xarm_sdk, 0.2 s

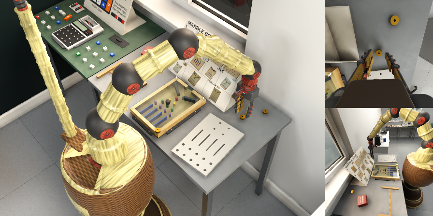R 652 -235 55, -1 1 -100, -6 -100 -1, 41. Camera -386 -840 1499, 42 48 -77, 71 -70 -5
arm.set_servo_cartesian([651.5, -235.2, 55.4, -179.6, 0.4, -3.7])
arm.set_gripper_position(264)

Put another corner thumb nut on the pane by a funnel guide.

arm.set_servo_cartesian([651.3, -235.0, 46.0, -179.8, -0.1, -3.9])
